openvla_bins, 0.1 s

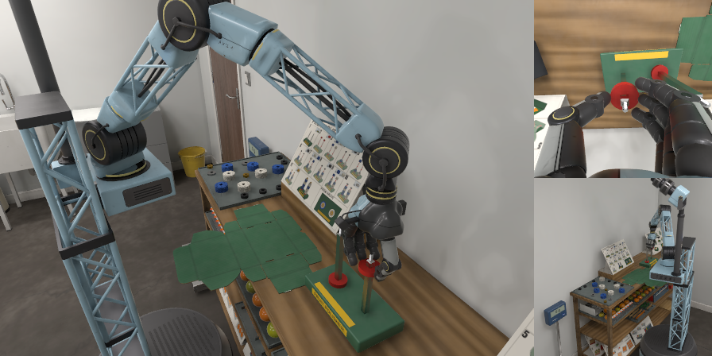R 241 195 774, 4 88 47, -31 -43 85, 46, tips 0 -33 176, 30 28 177, 0 37 179, -30 27 177. Base. Camera 740, -5 -89 -45

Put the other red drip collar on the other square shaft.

128 134 131 129 128 124 52 128 128 128 128 128 128 128 128 128 128 128 128 128 128 128
